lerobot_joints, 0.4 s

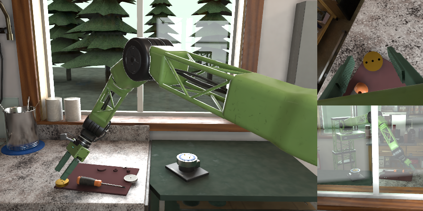R joints -5 74 61 53 55 60, 1094 249 56, 1 66 -75, 100 -2 0, 75. Torso joints 884. Base. Camera 69 490 581, 79 -56 -24, -57 -82 1
{"j1.pos": -5.0, "j2.pos": 74.1, "j3.pos": 60.7, "j4.pos": 53.4, "j5.pos": 54.7, "j6.pos": 59.8, "grip.pos": 72, "t1.pos": 884.5, "forward.pos": 0.0, "left.pos": 0.0, "turn_left.pos": 0.0}

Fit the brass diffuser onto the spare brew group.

{"j1.pos": -5.0, "j2.pos": 75.9, "j3.pos": 59.6, "j4.pos": 53.7, "j5.pos": 54.5, "j6.pos": 59.1, "grip.pos": 58, "t1.pos": 884.5, "forward.pos": 0.1, "left.pos": 0.1, "turn_left.pos": 0.0}
